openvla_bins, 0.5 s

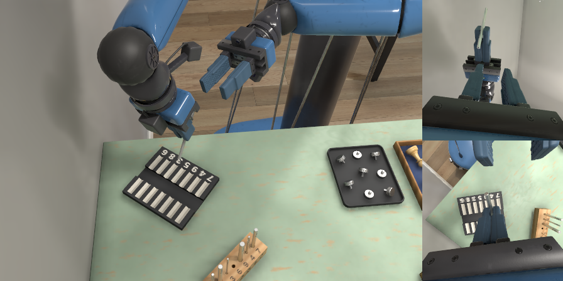R -49 -19 699, 27 41 87, 84 34 -42, 5. L 10 -96 678, -59 69 -42, 78 33 -53, 34. Camera 742, -1 -59 -80

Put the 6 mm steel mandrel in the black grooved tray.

90 146 167 76 97 160 1 143 127 122 128 128 128 92
